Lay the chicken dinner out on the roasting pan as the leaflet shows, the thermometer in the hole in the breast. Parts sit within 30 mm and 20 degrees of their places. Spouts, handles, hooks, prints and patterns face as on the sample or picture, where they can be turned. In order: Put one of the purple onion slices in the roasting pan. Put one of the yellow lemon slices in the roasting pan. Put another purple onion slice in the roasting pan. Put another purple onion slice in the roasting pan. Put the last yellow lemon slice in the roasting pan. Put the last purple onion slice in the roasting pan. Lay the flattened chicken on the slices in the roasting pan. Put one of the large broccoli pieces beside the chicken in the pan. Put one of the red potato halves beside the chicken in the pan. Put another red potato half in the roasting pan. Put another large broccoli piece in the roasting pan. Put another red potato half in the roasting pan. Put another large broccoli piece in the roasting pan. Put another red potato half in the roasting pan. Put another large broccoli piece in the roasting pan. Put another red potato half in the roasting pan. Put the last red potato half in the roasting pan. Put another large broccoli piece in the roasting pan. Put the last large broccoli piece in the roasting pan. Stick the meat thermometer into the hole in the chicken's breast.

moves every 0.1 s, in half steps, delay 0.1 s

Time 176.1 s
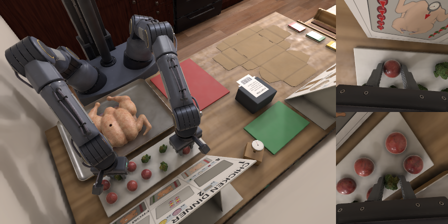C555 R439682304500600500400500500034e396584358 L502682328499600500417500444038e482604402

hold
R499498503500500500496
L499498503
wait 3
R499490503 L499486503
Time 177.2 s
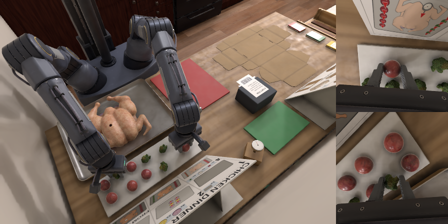C555 R437679305500600500400500500032e394582359 L501676330499600500417500444038e481599404

R431478528500482500500 L450472577e475414555
R424488531500478500500 L447492584
R423498529500478500500 L445508585500500500500
R435516527500480500500 L448524582
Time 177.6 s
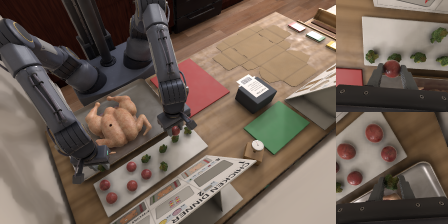C555 R423673310500600500401500487032e382574365 L491670345500600500417500444038e476581416

R447532523500484500500 L454536575
R464538517501490502500 L467546556
R482534508 L478548535
R495524504 L490538518
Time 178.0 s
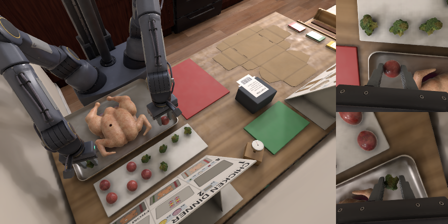C555 R411679315500600500403500475032e376572366 L481677360500600500417500444038e473573424

R499512503499500498515 L496522508500500500511
R499504503 L499508504
R501502502 L501502502
hold
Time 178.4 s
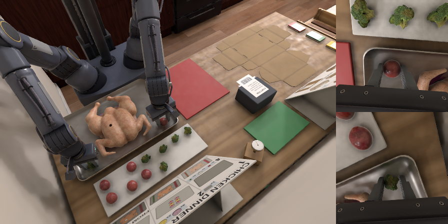C555 R410683315501600500403501475041e376573364 L480683362500600500417500444038e473574422

R501498502
hold
hold
hold
R501486502 L501494502
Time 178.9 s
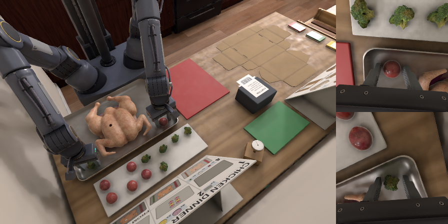C555 R410683315501600500403501475047e376573364 L480683362500600500417500444049e473574422

R505472496 L501488504
R517454481500496500500 L499476504
R532444465500492500505 L499468503
R547452447500484500500 L501458502
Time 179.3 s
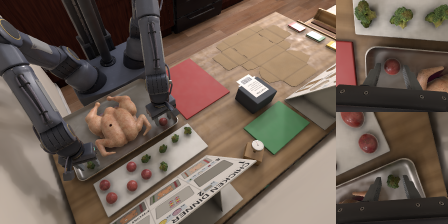C555 R413676312501600500404501473047e376572365 L480680362500600500417500444049e473573424

R556468436501476502500 L501452502
R560480430498472501500 L501456502
R560488430498472501500 L501464504
R559496431500474500500 L501474504500498500500
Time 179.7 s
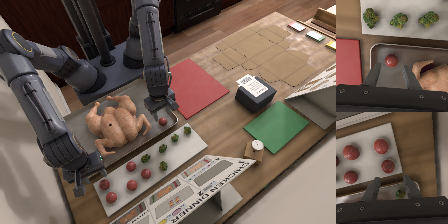C555 R425670297500600500410500456052e383579359 L480670362500600500417500444049e472570428

R552504437500478500500 L499484504
R536510458497486499500 L499492504
R520512478
hold
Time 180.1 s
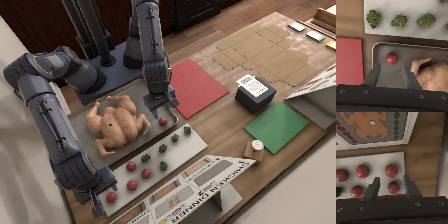C555 R435672286500600500417500444052e393592350 L480668362500600500417500444049e472569430

R502500499
hold
R501498502500500500500
hold
hold
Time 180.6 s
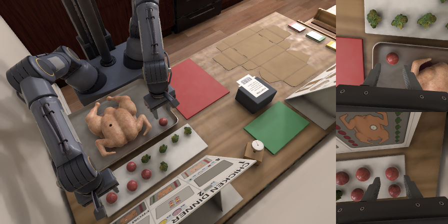C555 R435672285500600500417500444052e394594349 L480668362500600500417500444049e472569430

R498514501
R498530501
R498542501
R501542502
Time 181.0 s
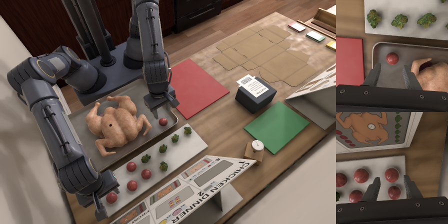C555 R435676285500600500417500444052e394595348 L480668362500600500417500444049e472569430

R501526502
R501510502
hold
hold
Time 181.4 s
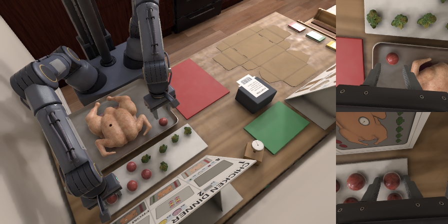C555 R435682285500600500417500444052e395597347 L480668362500600500417500444049e472569430

R499498503500498500494
hold
hold
hold
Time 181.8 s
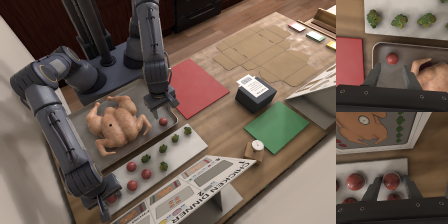C555 R435682285500600500417500444046e395598347 L480668362500600500417500444049e472569430

R501498504500500500494
hold
R501498502500500500495
hold
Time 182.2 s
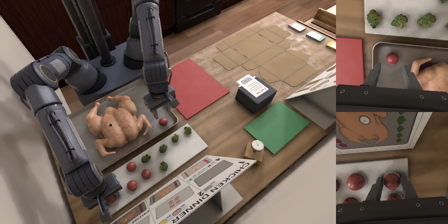C555 R435682285500600500417500444038e395598347 L480668362500600500417500444049e472569430

R499498503
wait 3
R503486508 L503498508
R507472519 L508496516
R518462547 L518492532
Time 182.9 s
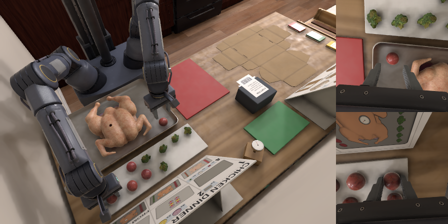C555 R435681285500600500417500444038e395597347 L480668363500600500417500444049e472569430

R532460574 L524490545
R540464592 L530486555
R542474597 L534486562
R543480599 L536486566
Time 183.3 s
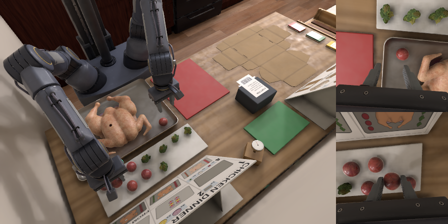C555 R441674299500600500417500444038e394586355 L485666371500600500417500444049e475565437

R542484597 L536486568
R541486598 L536484566
R543486599 L536484566
R543486599e507478533 L536486566
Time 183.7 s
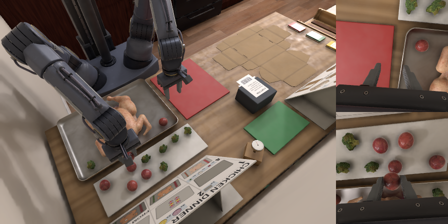C555 R451670320500600500417500444038e396577365 L493663385500600500417499444049e479561450

R542486597 L536486566
R541488598 L536486566
R542488602 L536486566
R541496600 L534486567
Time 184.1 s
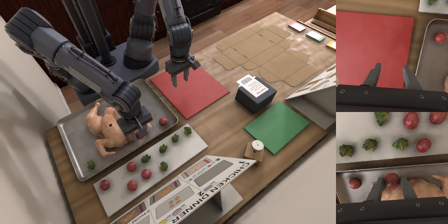C555 R460668342500600500417500444038e398572373 L501660400500600500417499444049e481559463

R542506597 L534484567
R541524594 L536484566
R535542583 L535486564
R523556560 L532486563
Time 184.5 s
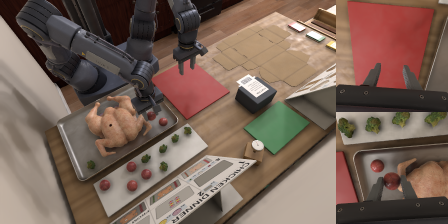C555 R470670363500600500417500444038e405571380 L509657414500600500417499444049e481559476

R513560536 L532486563
R503544514 L528488556
R499526504499500498512 L523488547
R498510501 L516492533
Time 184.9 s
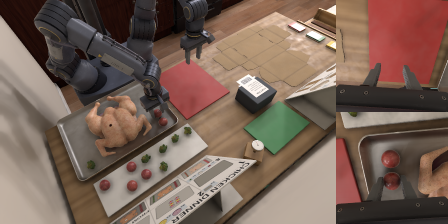C555 R473681372500600500417500444038e413574382 L516654427499600500417499444049e480559487

L509494520
L503496508
hold
hold
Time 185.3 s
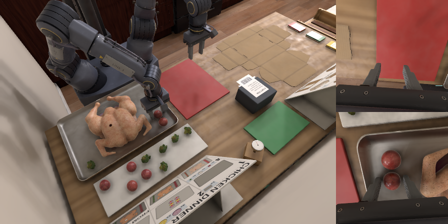C555 R473683372500600500417500444050e413574382 L519653432499600500417499444049e479560491

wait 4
R496500499 L496498499
R495500498
L496498499
hold
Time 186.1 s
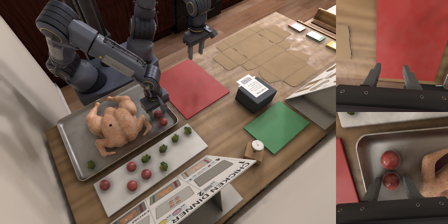C555 R473683372500600500417500444050e413574381 L519653432500600500417500444049e479560491

hold
R502484499
R510468492
R536460475500502500500
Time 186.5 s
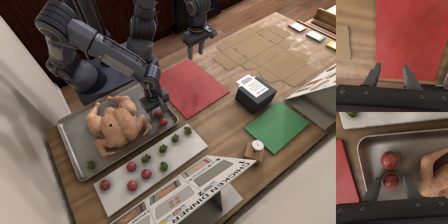C555 R474681371500600500417500444050e413574381 L519653432500600500417500444049e479560491

R563460455500504500492
R580472443500506500500
R586484438500508500500
R586490438500508500500
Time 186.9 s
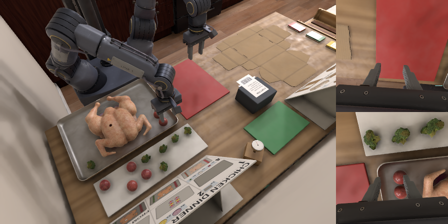C555 R488674361500600500415500447050e418579380 L519653432500600500417500444049e480560491

R580490445499508498500
R558490459
R537494472
R518496485
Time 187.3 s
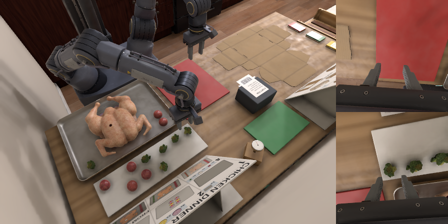C555 R503672350499600500413500450042e431594377 L519653432500600500417500444049e479560491

hold
hold
hold
R497514499
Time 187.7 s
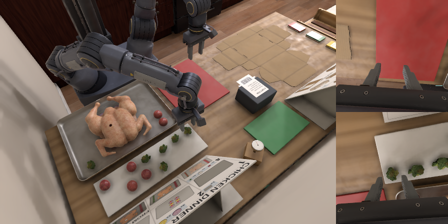C555 R505672349500600500413500450042e433597377 L518653432500600500417500444049e479560491

R496530499
R496540499
R497540499
R496526499
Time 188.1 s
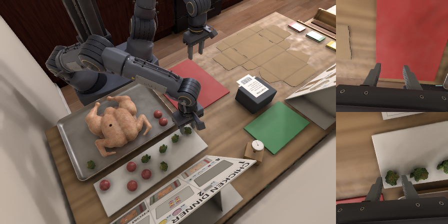C555 R505679349500600500413500450042e434599376 L519653432500600500417500444049e479560491

R496510499
hold
R498500501
R498498501500500500494
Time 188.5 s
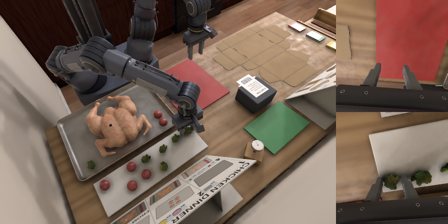C555 R505682349500600500413500450042e434600375 L519653432500600500417500444049e479560491

R498498501
hold
hold
hold
R498500501500500500494
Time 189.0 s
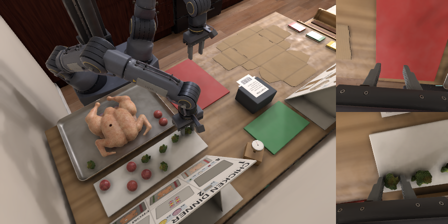C555 R505682349500600500413500450036e434600375 L519653432500600500417500444049e479560491

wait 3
R496500501500500500497
hold
hold
R494484500 L491500486500500500503
